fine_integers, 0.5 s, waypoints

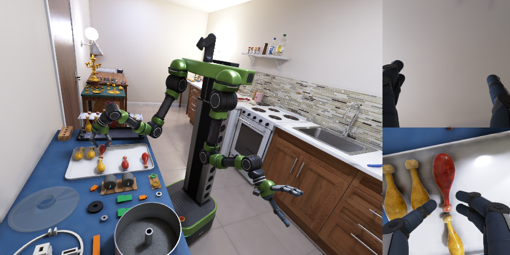R 613 -188 78, -4 -9 -100, -92 39 0, 29, tips 0 -24 145, 12 23 147, -12 23 147. L 192 731 167, 22 97 8, 2 8 -100, 126, tips 0 75 145, 12 -74 147, -12 -74 147. Base. Camera 864 795 652, -65 -66 -39, -75 65 15
61346,-18786,7765,16942,-25469,801,2946,0,-2365,14525,1152,2321,14689,-1151,2261,14699,19177,73132,16683,-14871,1637,-1784,12610,0,7517,14544,1152,-7408,14653,-1152,-7408,14653,0,0,0

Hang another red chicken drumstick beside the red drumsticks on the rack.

61176,-18895,4516,16887,-25936,1817,1333,0,-1313,14241,1151,1354,14405,-1152,1277,14417,19208,73139,16675,-14852,1639,-1782,12610,0,7520,14542,1152,-7410,14652,-1151,-7410,14652,2,0,1
